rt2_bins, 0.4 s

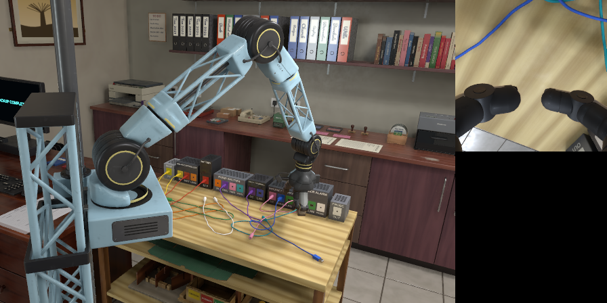R 725 166 906, 2 6 -100, 30 95 6, 20, tips 0 -23 158, 30 124 157, 0 20 160, -30 125 157. Base. Camera -9 -986 1565, 33 89 -31, 94 -34 4

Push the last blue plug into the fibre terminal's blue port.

0 124 65 126 127 129 42 222 128 128 128 128 128 128 128 128 128 128 128 128 128 128 128
